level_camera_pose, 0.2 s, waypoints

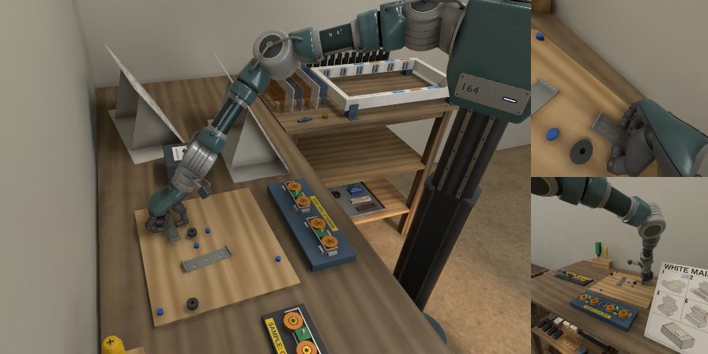R -230 750 740, 1 100 -1, -91 0 -42, 19, tips 16 21 106, 18 66 107, 6 44 73, -10 40 65, -22 39 59. Base. Camera 754, 3 60 80, 100 -4 0
R442687435501600499409500458019t500500500i500500500m500500500r500500500l500500500 B500500500

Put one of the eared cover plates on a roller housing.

R443688435501600499409501457003t501506499i500494499m500500497r500500497l501500498
